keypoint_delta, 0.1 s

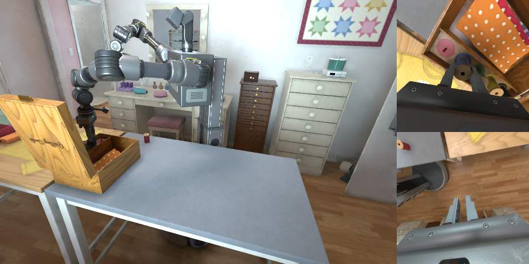R -516 258 1366, 0 100 -1, -98 0 20, 15. L -518 455 879, 0 100 1, 17 1 -98, 35. Base. Camera 590, 1 42 91, 100 -3 0

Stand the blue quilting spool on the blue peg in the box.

R500500500 L500506500498499506501499494 B500500500
